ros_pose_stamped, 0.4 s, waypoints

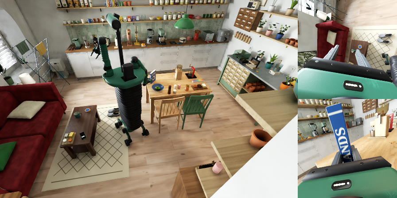R 283 -663 865, 41 -91 -2, -91 -41 -1, 30. L 485 232 1426, 42 49 -76, -39 -66 -64, 64. Base. Camera -1567 583 2263, 64 -40 -66, -54 -84 -1
right_pose: {position: {x: 0.2826, y: -0.6630, z: 0.8648}, orientation: {x: 0.599, y: -0.389, z: 0.589, w: 0.378}}
right_gripper: {position: 0.0299}
left_pose: {position: {x: 0.4854, y: 0.2319, z: 1.4263}, orientation: {x: -0.900, y: 0.267, z: -0.139, w: 0.314}}
left_gripper: {position: 0.0640}
base: {forward: 0.0000, left: 0.0000, turn_left: 0.000}

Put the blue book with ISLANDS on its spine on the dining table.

right_pose: {position: {x: 0.2814, y: -0.6623, z: 0.8586}, orientation: {x: 0.604, y: -0.390, z: 0.584, w: 0.378}}
right_gripper: {position: 0.0499}
left_pose: {position: {x: 0.4863, y: 0.2286, z: 1.4266}, orientation: {x: -0.900, y: 0.267, z: -0.139, w: 0.314}}
base: {forward: 0.0000, left: -0.0002, turn_left: 0.000}
